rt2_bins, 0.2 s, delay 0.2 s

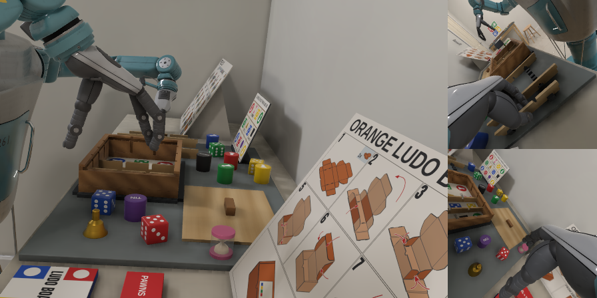R 455 -322 185, 0 0 -100, 94 34 0, 96, tips 15 -12 123, 21 106 124, 4 106 125. L 481 337 37, 0 0 -100, -1 100 0, 13, tips 15 -33 124, 21 -60 126, 4 -60 126. Base. Camera 557 -915 347, 10 96 -26, 99 -8 10

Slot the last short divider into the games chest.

0 128 128 128 128 128 128 0 128 128 128 128 128 128 128 128 128 128 128 128 128 128 128 255 128 127 128 128 130 128 128 128 128 128 128 128
